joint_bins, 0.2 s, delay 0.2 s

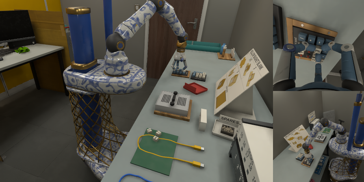R joints -54 47 -4 90 4 43 -118, 387 400 29, 0 0 -100, -97 24 0, 18, tips 0 -17 132, 15 8 132, -15 8 132. Torso joints 548. Base. Camera 492 -889 521, -28 83 -48, 94 33 2

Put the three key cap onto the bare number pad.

128 128 128 128 128 128 128 39 128 127 128 130 129 128 126 129 128 128 128 128 128
